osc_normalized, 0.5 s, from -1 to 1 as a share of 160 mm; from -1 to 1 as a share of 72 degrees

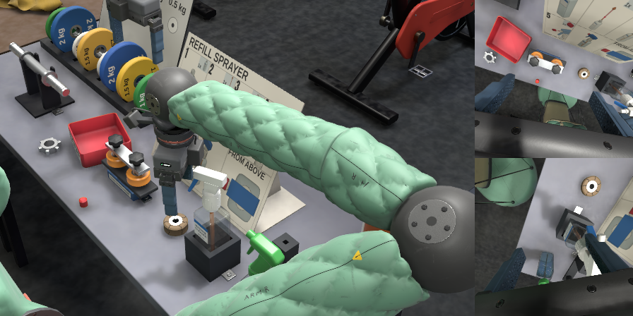R 460 -68 234, 0 -1 -100, 87 49 0, 88. L 610 202 360, 0 0 -100, 0 -100 0, 110. Camera -116 -721 1028, 57 51 -64, 67 -74 1

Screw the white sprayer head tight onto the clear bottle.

[0.421, -0.326, -0.011, 0.004, -0.001, 0.208, -0.60, -0.001, 0.005, 0.000, 0.000, 0.000, 0.001, -1.00]
